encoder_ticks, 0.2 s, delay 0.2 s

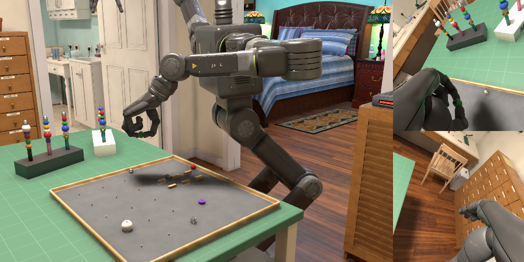R joints 3 129 31 91 120 -77 20, 416 -369 479, 0 0 -100, 100 0 0, 96, tips 15 -12 123, 21 106 124, 4 106 125, -13 107 122, -28 104 102. L joints 85 96 -85 126 80 -50 13, 379 373 120, 0 1 -100, -94 33 0, 2, tips 18 -34 106, 18 -58 108, 6 -45 63, -10 -43 56, -22 -42 51. Torso joints 257. Base. Camera 479 1350 423, -24 -93 -28, -97 26 -1
2086,3511,2402,3088,3413,1169,2281,96,15,-12,123,21,106,124,4,106,125,-13,107,122,-28,104,102,3009,3145,1080,3478,2958,1483,2198,2,18,-34,106,18,-58,108,6,-45,63,-10,-43,56,-22,-42,51,257,0,0,2048

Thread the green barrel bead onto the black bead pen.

2085,3511,2402,3088,3413,1169,2281,96,15,-12,123,21,106,124,4,106,125,-13,107,122,-28,104,102,3042,2961,1119,3473,2904,1393,2329,0,18,-38,104,19,-53,105,6,-45,63,-10,-43,56,-21,-41,51,257,0,0,2048
